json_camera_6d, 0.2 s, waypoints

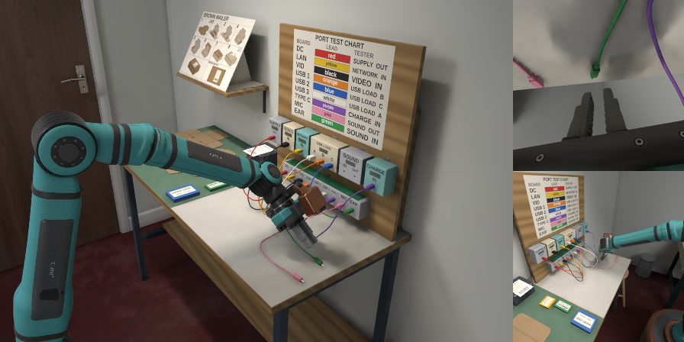R 155 202 1227, 59 80 -9, 60 -36 72, 15. Base. Camera 781, -1 -90 -44
{"arm": {"position": [0.155, 0.202, 1.227], "rotation": [-0.541, 0.481, 0.690, 0.597, -0.359, 0.718], "gripper": 0.015}, "base": [0.000, 0.000, 0.000]}

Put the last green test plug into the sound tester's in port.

{"arm": {"position": [0.171, 0.236, 1.230], "rotation": [-0.546, 0.483, 0.685, 0.590, -0.359, 0.723], "gripper": 0.033}, "base": [0.000, 0.000, 0.000]}
